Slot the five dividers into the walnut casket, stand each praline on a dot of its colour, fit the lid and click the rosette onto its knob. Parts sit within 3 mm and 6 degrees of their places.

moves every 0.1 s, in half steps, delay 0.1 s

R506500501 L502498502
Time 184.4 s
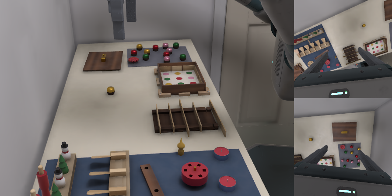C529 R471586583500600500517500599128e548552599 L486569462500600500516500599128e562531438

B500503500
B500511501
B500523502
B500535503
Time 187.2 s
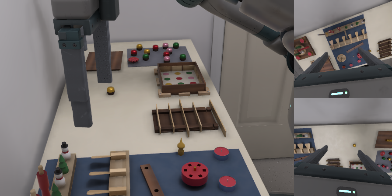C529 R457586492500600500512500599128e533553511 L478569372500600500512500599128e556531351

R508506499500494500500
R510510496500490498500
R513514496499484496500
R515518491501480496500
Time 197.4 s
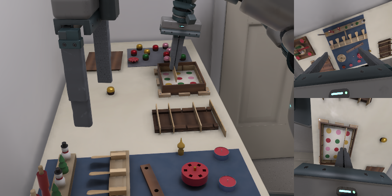C529 R520629535486599502401486494002e576558605 L478569372500600500512500599128e555531351

R502504500500502500500
R502508500
R502510500
R502508498
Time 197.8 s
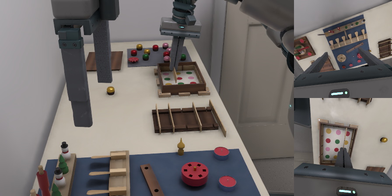C529 R520630535486599502401486495002e576558605 L478569372500600500512500599128e555531351

R503504495
R503502493
R503504493496500501500
R501506496
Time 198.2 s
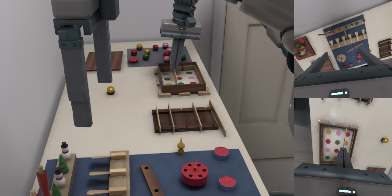C529 R521631534486599502401486495002e575558605 L478569372500600500512500599128e555531351

R500510500494498499500
R500512502
R500512502
R502510502
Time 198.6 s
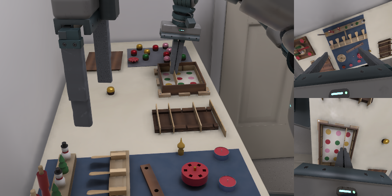C529 R520633535486599499401486494002e575560606 L478569372500600500512500599128e555531351

R502510502
R504508501
hold
R508504501
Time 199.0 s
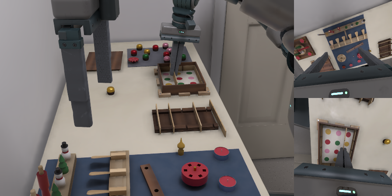C529 R521634535486599499401486494002e575561607 L478569372500600500512500599128e555531351

R510504500
R512504502
R514504502
R514504502
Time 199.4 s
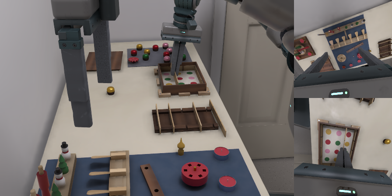C529 R522634535486599499401486494002e576561607 L478569372500600500512500599128e555531351

R514504500
R512502500
R512502500500500498500
hold
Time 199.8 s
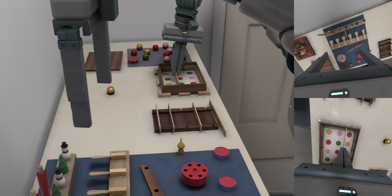C529 R522634535484599499401484494002e577561608 L478569372500600500512500599128e555531351

hold
hold
R510502500500500490500
R506502499499500484500
R504502499500500478500
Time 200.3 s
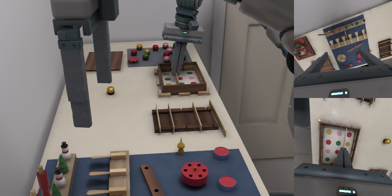C529 R522634535484599499401484494002e577561608 L478569372500600500512500599128e556531351

R502504500500500478500
R500506500501500482500e472496480
R500510500502500486500
R500512500
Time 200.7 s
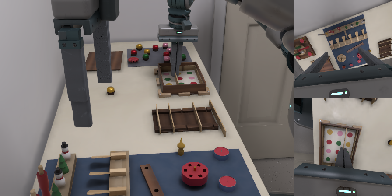C529 R522635535497600500400497494002e572561604 L478569372500600500512500599128e556531351

R500514500
R500514500
R500514500
R502512500
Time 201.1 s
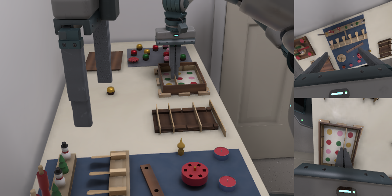C529 R522637535500600500400500494002e571562604 L478569372500600500512500599128e555531351

R502512500
hold
hold
hold
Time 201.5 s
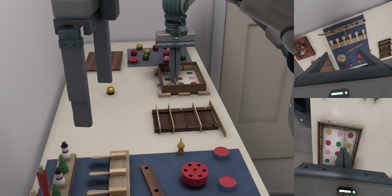C529 R522639535500600500400500494002e570562604 L478569372500600500512500599128e555531351

R500498502
hold
R500496500
R502496500
hold
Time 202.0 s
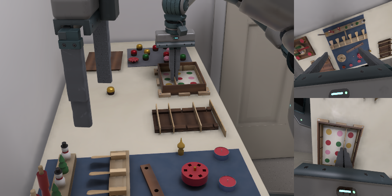C529 R521639535500600500400500494002e570563604 L478569372500600500512500599128e555531351

hold
hold
R502498500500500500518
hold
hold
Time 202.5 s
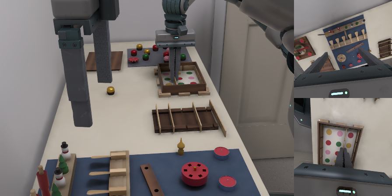C529 R521639535500600500400500494020e570562604 L478569372500600500512500599128e555531351

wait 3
R502488502
R502474502
R502456500
R503444493e506474489
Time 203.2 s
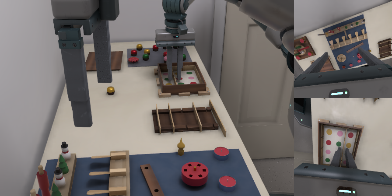C529 R521637535500600500400500494020e571561604 L478569372500600500512500599128e555531351

R515440465e498460474
R531446432e485450456
R547460393e465442435
R557478367500498500500e452440419
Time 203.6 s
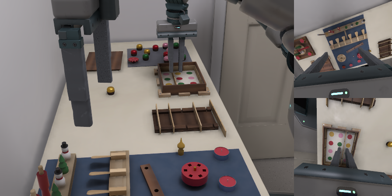C529 R523629531500600500400500494020e571556601 L478569372500600500512500599128e555531351

R563490352e443440402
R566496347e441442390
R568498347498498498500e444444380
R568500347e446444371
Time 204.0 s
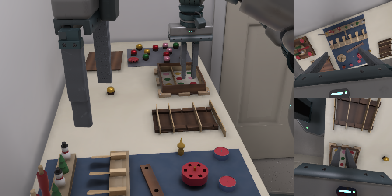C529 R534626505499600501400499494020e561543581 L478569372500600500512500599128e555531352

R566502349498498498500e451448364
R563508354e455456361
R553518378e462472379
R542528408
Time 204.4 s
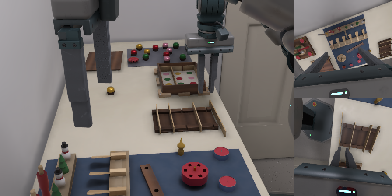C529 R543626483500600501400500493020e555536564 L478569372500600500512500599128e555531351

R526530447
R514526475
R505516493
hold
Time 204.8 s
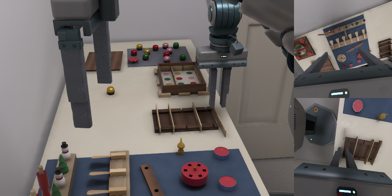C529 R548631471500600501400500492020e550535551 L478569372500600500512500599128e555531352

hold
hold
hold
hold
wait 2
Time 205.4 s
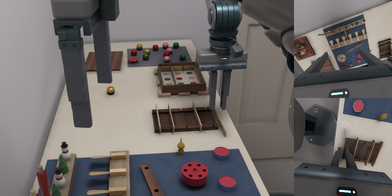C529 R548632471500600500400500492020e550535551 L478569372500600500512500599128e555531351

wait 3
R503520504500498500500
R505540503
R505550503
R504542501500498500500e484514488
R502524502
